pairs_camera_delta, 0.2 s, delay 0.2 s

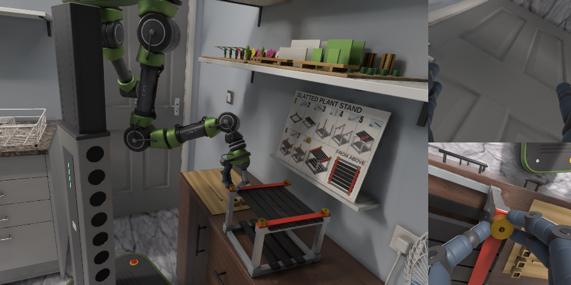R 70 160 998, -14 92 37, -71 -36 61, 17, tips 0 -17 144, 12 16 146, -12 17 145. L -497 -315 1948, -6 68 73, -76 45 -47, 126, tips 0 75 145, 12 -74 147, -12 -74 147. Base. Camera 1471, 8 -94 -32

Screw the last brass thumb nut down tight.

R: position x=-1 y=-1 z=-1 rotation rx=-4.8 ry=+50.7 rz=+17.1 grip=-15 thumb thumb_x=+0 thumb_y=+6 thumb_z=-2 index index_x=+0 index_y=-5 index_z=-2 middle middle_x=+0 middle_y=-5 middle_z=-2 | L: position x=-1 y=+0 z=+0 rotation rx=+0.1 ry=+0.0 rz=+0.0 | base forward=+0 left=+0 turn_left=+0.0
